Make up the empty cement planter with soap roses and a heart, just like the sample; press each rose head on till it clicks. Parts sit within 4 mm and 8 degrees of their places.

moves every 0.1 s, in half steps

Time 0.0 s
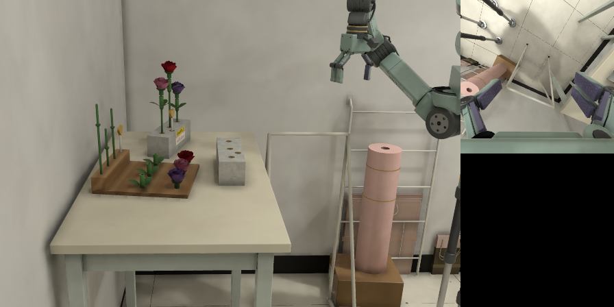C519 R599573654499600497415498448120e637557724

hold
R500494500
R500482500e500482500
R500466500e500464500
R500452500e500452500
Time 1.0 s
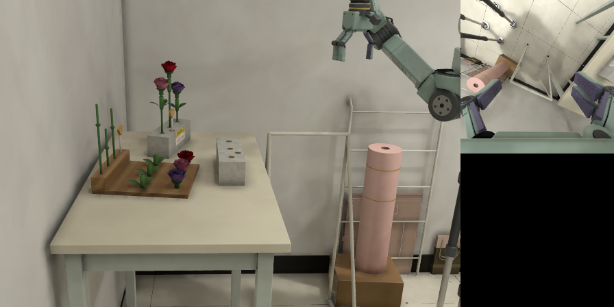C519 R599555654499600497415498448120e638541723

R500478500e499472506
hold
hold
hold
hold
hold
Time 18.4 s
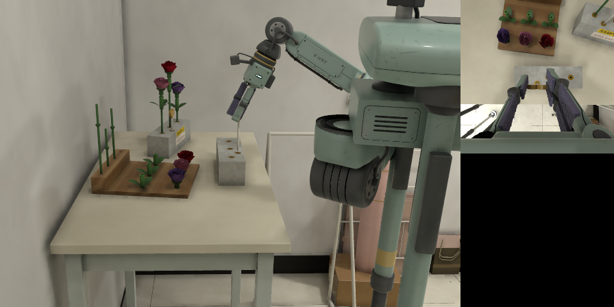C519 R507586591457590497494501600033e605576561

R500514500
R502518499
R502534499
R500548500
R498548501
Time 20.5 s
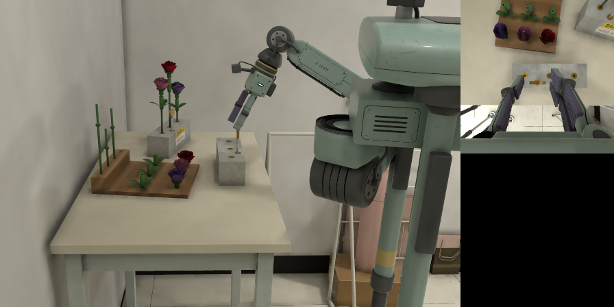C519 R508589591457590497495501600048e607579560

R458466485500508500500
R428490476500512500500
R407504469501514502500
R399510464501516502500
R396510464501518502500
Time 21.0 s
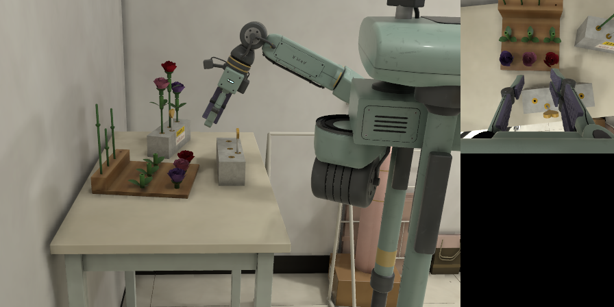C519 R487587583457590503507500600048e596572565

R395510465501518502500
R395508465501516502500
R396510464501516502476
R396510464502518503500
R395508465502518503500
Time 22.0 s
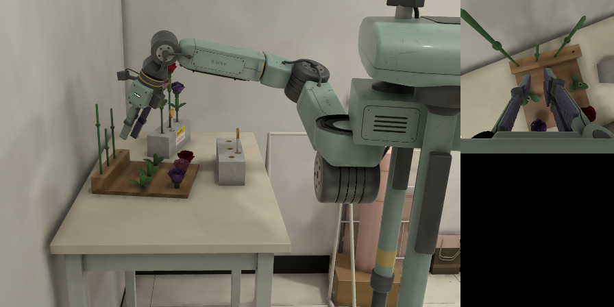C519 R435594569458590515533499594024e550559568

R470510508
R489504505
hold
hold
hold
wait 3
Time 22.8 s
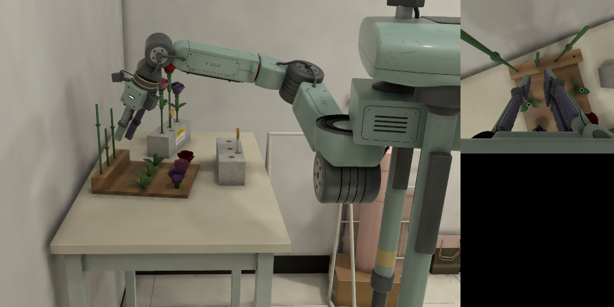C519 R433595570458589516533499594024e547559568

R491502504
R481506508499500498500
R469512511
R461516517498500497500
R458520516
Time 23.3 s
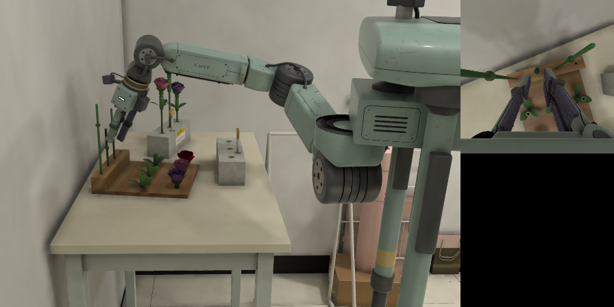C519 R426597573459590514533500594024e540561567

R461522514
R469518511
R477512508
R488506503
R497502502
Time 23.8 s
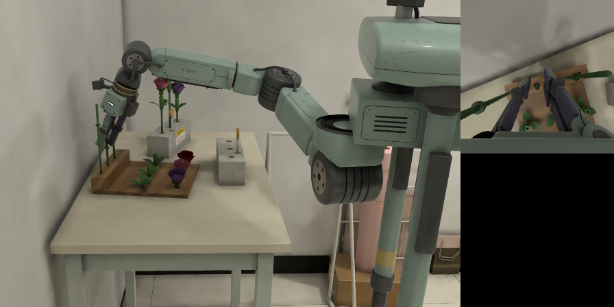C519 R420601575459590514533500594024e533563566

hold
R500500500500500500476
hold
hold
hold
hold
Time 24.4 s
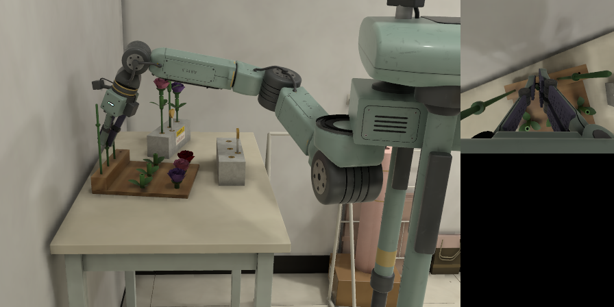C519 R420601575459590514533500594005e533563566

hold
hold
hold
hold
hold
R500486500
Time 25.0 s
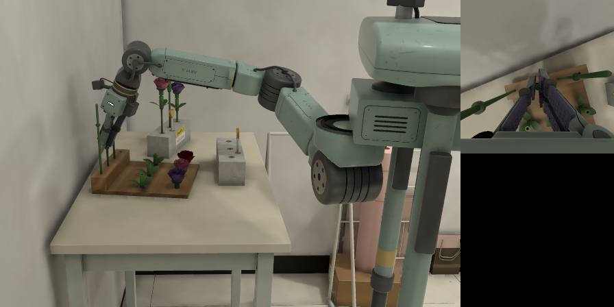C519 R420601575459590514533500594004e533563566

R500470500
R500446500
R501430502
R502422503
R509424506
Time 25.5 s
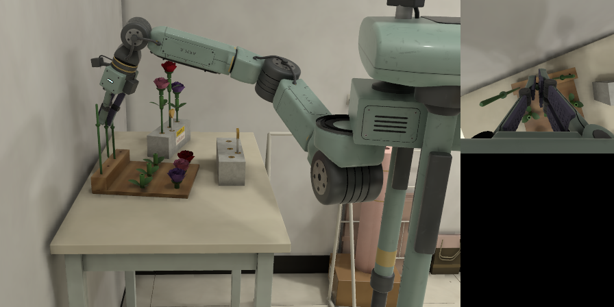C519 R420584576460590514533500594004e531557563

R531442518501498502500
R557462532
R579478543500496500500
R593484549e584514521
R598490550500496500500e585516520
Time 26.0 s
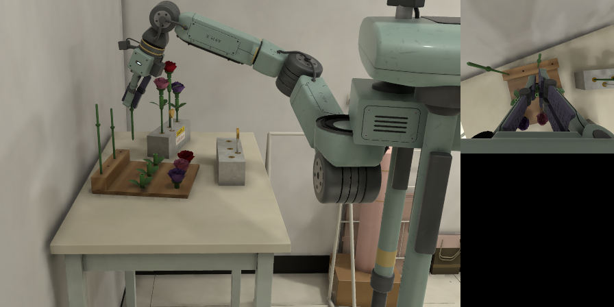C519 R438576585458590514531500595004e545554566

R598492550500496500500
R598494550500496500500
R597496551499496498500
R597496551499496498500
R596498549500496500500
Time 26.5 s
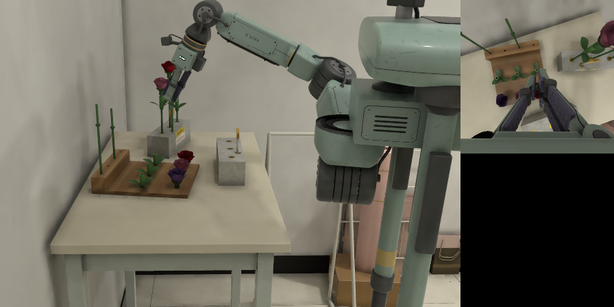C519 R464574599457590512527500596004e566558568

R598500550500496500500
R597502551500496500500
R596504549502496499500
R594506548502496499500
R593504546500496500500
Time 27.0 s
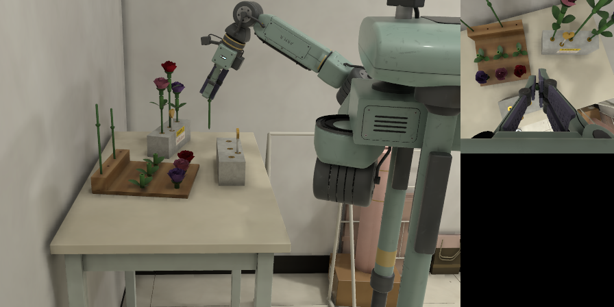C519 R489575612456589512523499597004e584563567

R585504544
R561504534499498498500
R538502520
R517500508
R506500501502500499500
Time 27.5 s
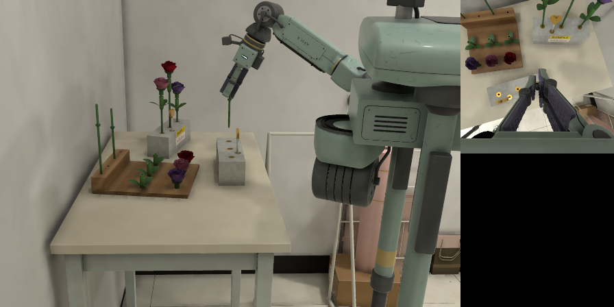C519 R501576618456589510522499598004e591565565

hold
hold
hold
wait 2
R500516500
R500532500
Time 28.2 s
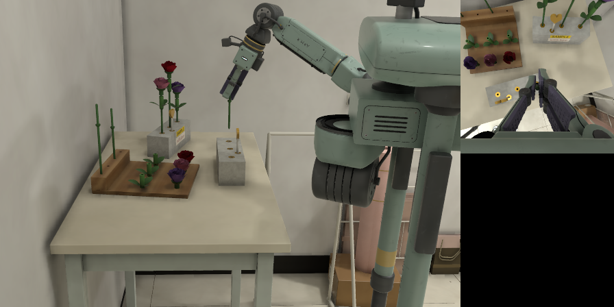C519 R501578618457590511522499598004e591566565

R501546502
R500548500
R500540500
R500532500
R500536500
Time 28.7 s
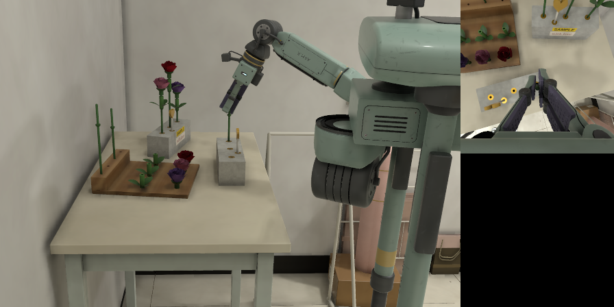C519 R501588618457589511522499598004e594572565

R500550500
R500550500
R500538500
R500522500
hold
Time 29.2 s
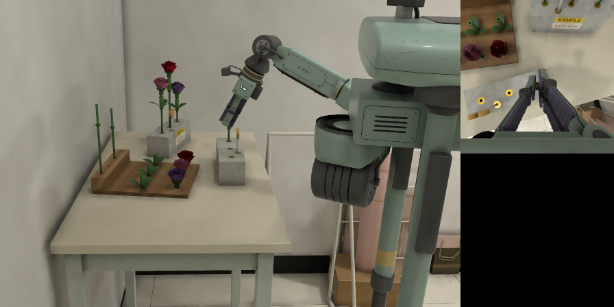C519 R501598618456589511522499598004e597578565

hold
R500502500500500500518
hold
hold
hold
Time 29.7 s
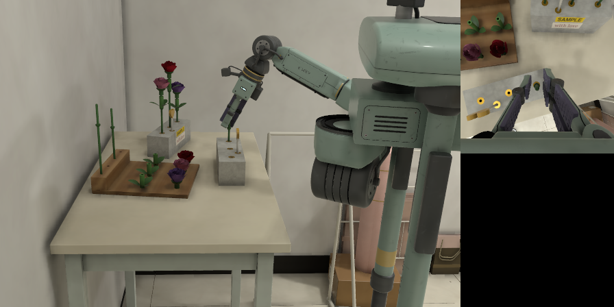C519 R501598618457589511522499598024e597578565

hold
hold
R503492498
R511480498
R511466498
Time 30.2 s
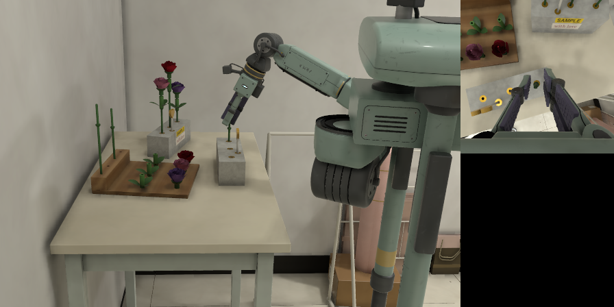C519 R502595618456589511522499598024e597577565

R507452500
R483458504500502500500
R449478510498504501500
R420510503498506501500
R411538485500508500500
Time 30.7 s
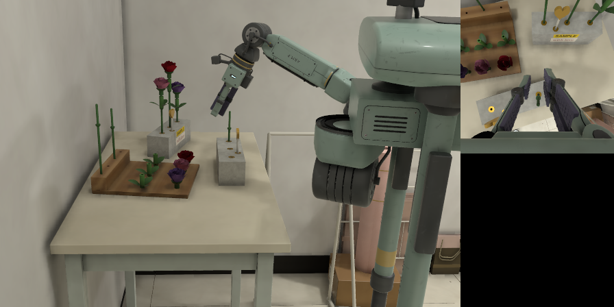C519 R491590618456589511525500597024e589572567

R408550467501508502500
R409552457501508502500
R411550454500506500500
R409548450500504500500
R411546454499504503500
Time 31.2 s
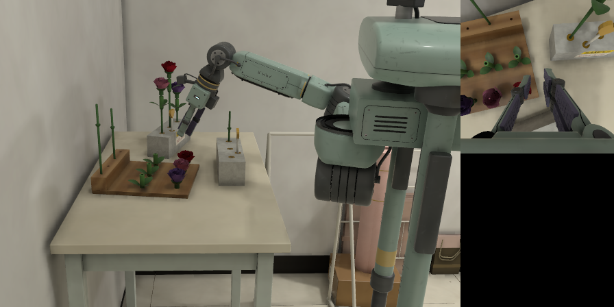C519 R467604606457589514530500595024e577575571

R414544454499504503500
R432534464500504500500
R451524473
R474512486
hold
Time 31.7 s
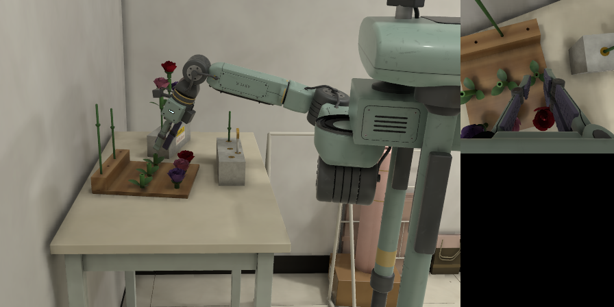C519 R454611599457589515532500595024e566576573

R500500500
hold
hold
R500500500
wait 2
R492506503
R485516503
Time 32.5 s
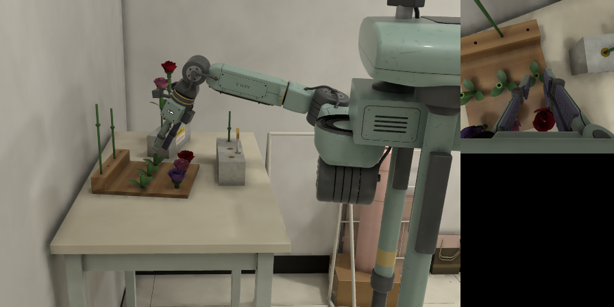C519 R453611599457589515532500595024e566577573

R479526504
R479530504
R486528504
R491522504
R497512502
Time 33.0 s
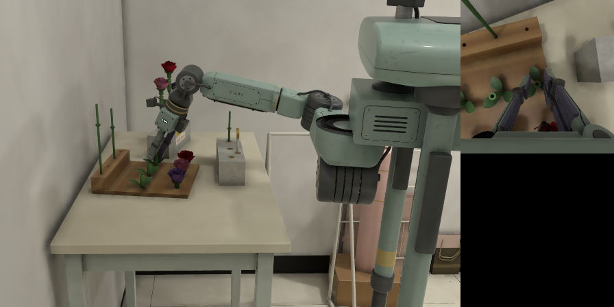C519 R449618600457589515532500595024e562580573

hold
hold
R500500500500502500484
hold
R499500498500500500500
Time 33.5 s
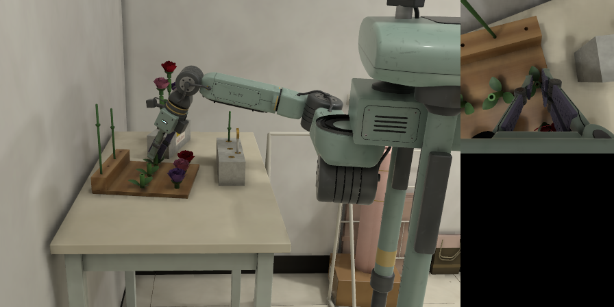C519 R449618600457589515533500594013e562580573

R500500500
hold
hold
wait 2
R500486500
R500472500
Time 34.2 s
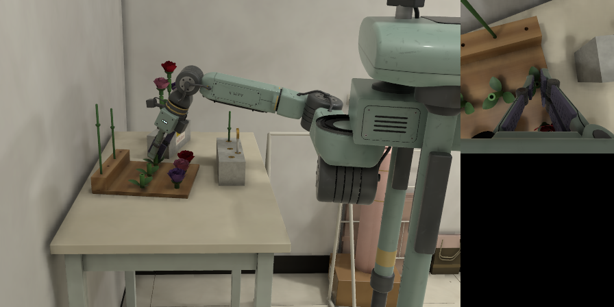C519 R449617601457589515533500594012e562580573

R503450501
R507434503
R523428513500498500500
R543432524500496500500
R562436535500494500500
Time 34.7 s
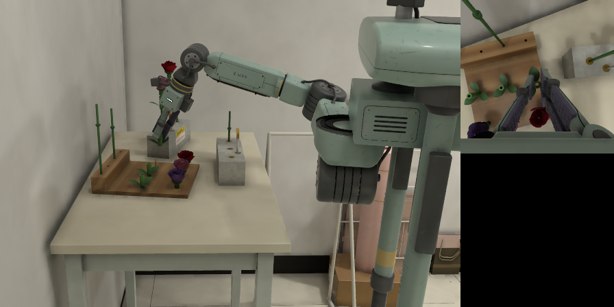C519 R454602603457589515532500595012e564572572

R571440541500494500500
R575444544500494500500
R575444544500494500500
R576442545500494500500
R575444544499494498500
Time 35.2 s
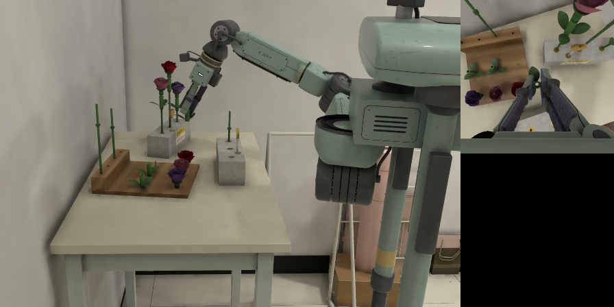C519 R473586614456589512526500597012e574568570

R572446543499494498500
R563452537500494500500
R547464527
R531476518
R513490508
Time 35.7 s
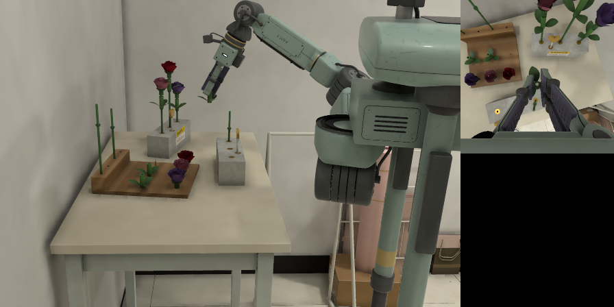C519 R487575623455589510522500597012e578563568

hold
hold
R500500500
R500500500500498500500
hold
R500500500500500500500
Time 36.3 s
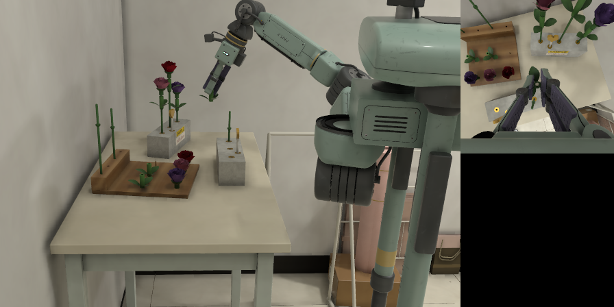C519 R488575623456589510522500598012e578563568

hold
hold
R509500496
R522502490
R543502481
R555502475
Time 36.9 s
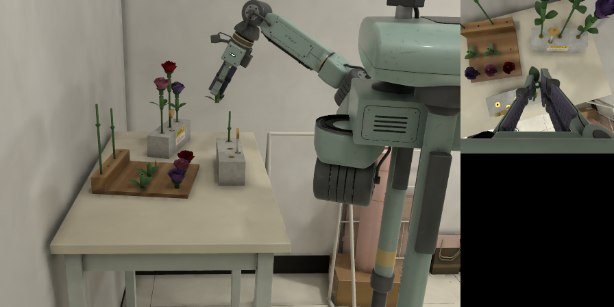C519 R494575621455589510522500598012e583564567

R555504475
R546506479
R525510488
R509516496
R500520500
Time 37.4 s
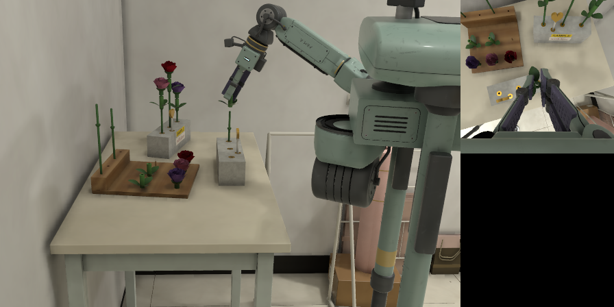C519 R502578617456589510522500598012e593567565

R500520500
R500518500e502518503
R500520500
R498528501
R499538503
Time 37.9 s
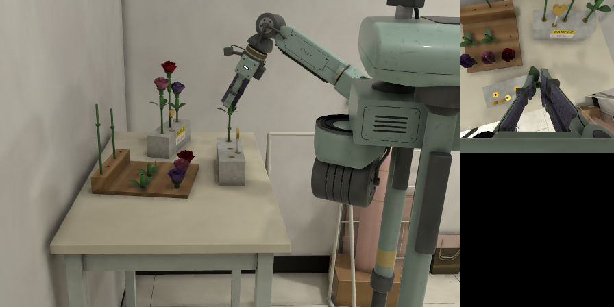C519 R502584617456589510522500598012e594571565

R499544503
R499546503
R499538503
R498526501
R500512500
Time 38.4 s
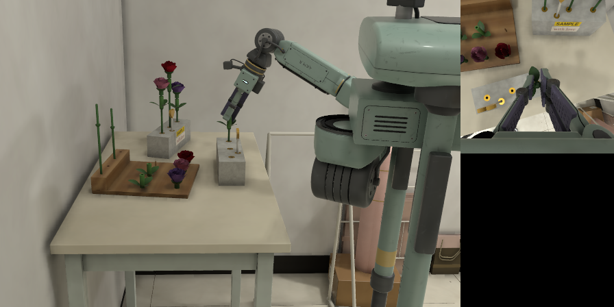C519 R502593618455589510522500598012e596577565

hold
hold
hold
R498502501500500500511
hold
hold
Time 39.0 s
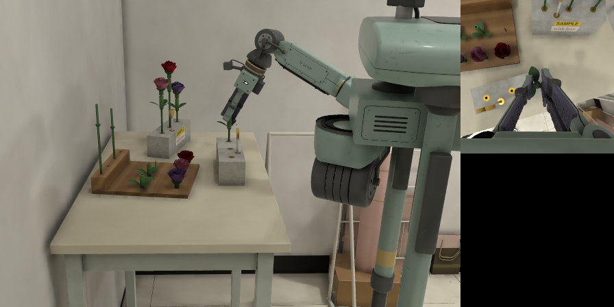C519 R502593618455589510522500598018e596577565

hold
hold
hold
R502492499
R503480498
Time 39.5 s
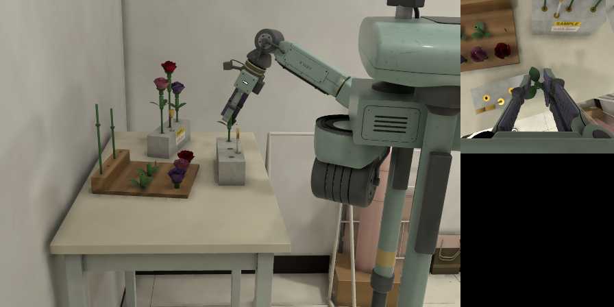C519 R502593618455589510522500598023e596577565

R504464492
R502452482
R492456462
R477478436
R462506417499498498500
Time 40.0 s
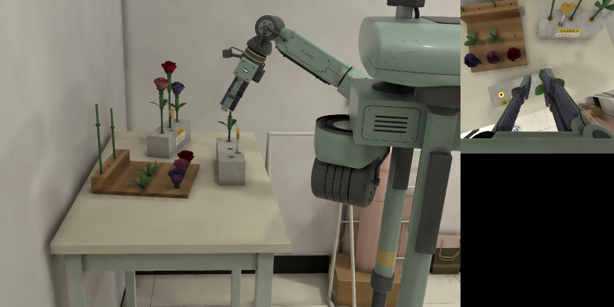C519 R500584610456589510522500598023e597572564

R453528416
R448542415
R449546416
R448546415500498500538
R447544417
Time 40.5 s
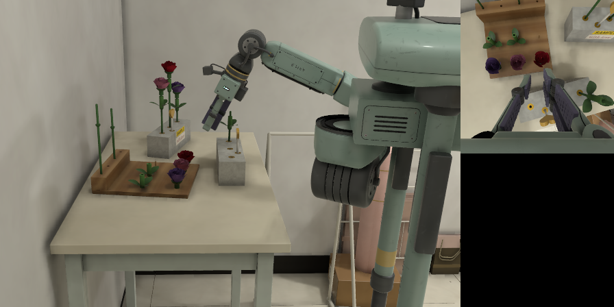C519 R488593588456589510521499598023e596574565

R444544417
R446546416497498499500
R448544419
R452542424
R459534436500498500500
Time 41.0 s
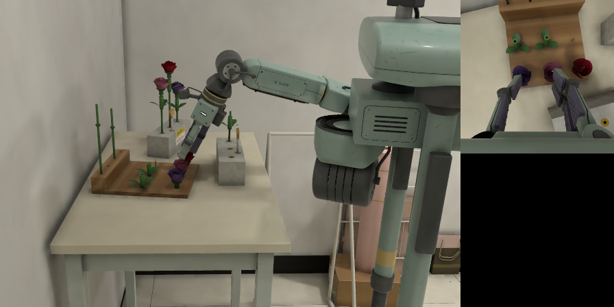C519 R474605566457590509520500598061e587574568

R473522456
R486512476
hold
hold
hold
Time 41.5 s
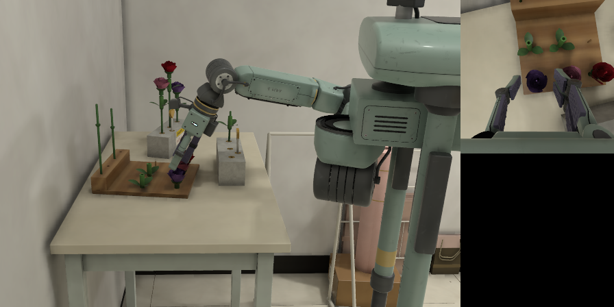C519 R470608560457590509519500598061e584574569

hold
hold
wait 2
R494512499
R492526498
R490540499
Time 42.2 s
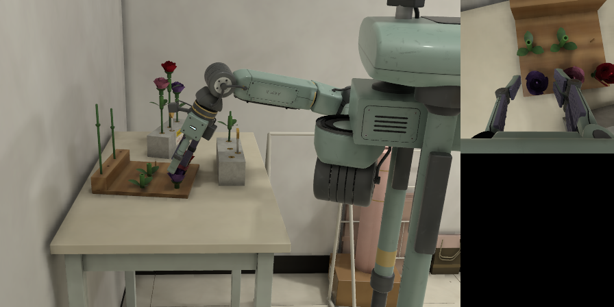C519 R469612560456590509519500598061e583575570

R491548501
R493544500
R496534501
R498516501
hold
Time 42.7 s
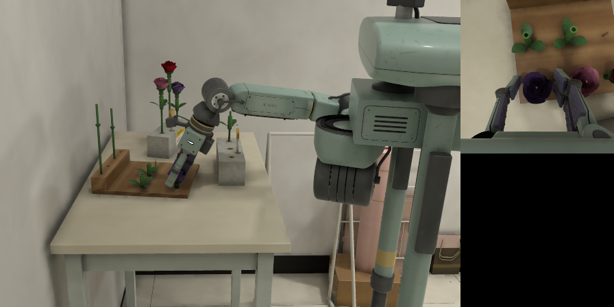C519 R468620560456590508519500598061e582579570

R500500500
R500500500500500500472
hold
hold
hold
hold
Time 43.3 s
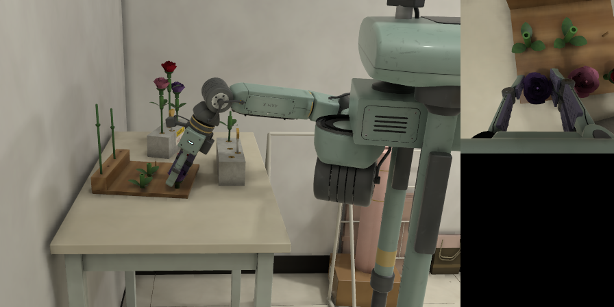C519 R468620560456590508519500598045e582579570

hold
hold
hold
hold
hold
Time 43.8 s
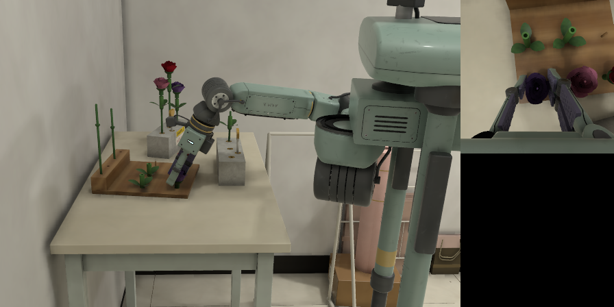C519 R468620560456590509519500598037e582579570

hold
R499488498499500498495
R499470498
R501446502500500500500
R508430509
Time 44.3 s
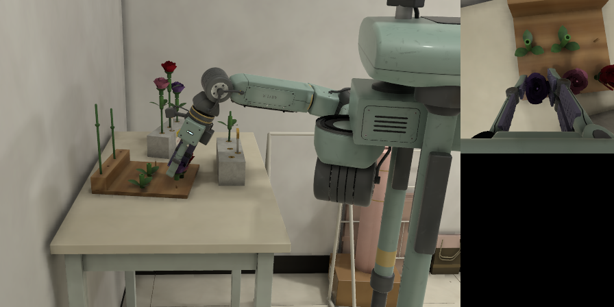C519 R468612560457590509519500598037e582576570

R526430531
R544438555
R555448571
R562450579500502500500
R564454578
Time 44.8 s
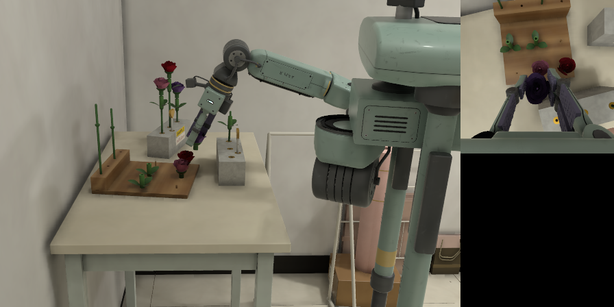C519 R481597576457590509520500598037e591573567

R562456579500502500500
R565454582
R563454580
R566454581502502499500
R563454580
